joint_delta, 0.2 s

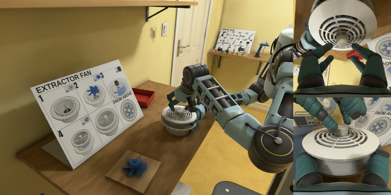R joints 8 0 -51 88 -113 19 -152, 404 224 44, 38 92 -11, 92 -38 1, 112, tips 19 -69 129, 19 70 129, -19 70 130, -19 -70 129. L joints -5 59 4 133 -107 77 78, 417 228 120, 36 -43 -83, 76 65 -1, 43, tips 18 30 131, 19 -30 131, -19 -31 131, -19 30 131. Torso joints 725. Base. Camera 162 936 520, 45 -77 -45, -85 -52 2

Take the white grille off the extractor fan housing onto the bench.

R500500500498500499499500t499501500i500501500m500501500r500500500 L492496495496490491494501t500500500i500499500m500500500r500500500 B500500500
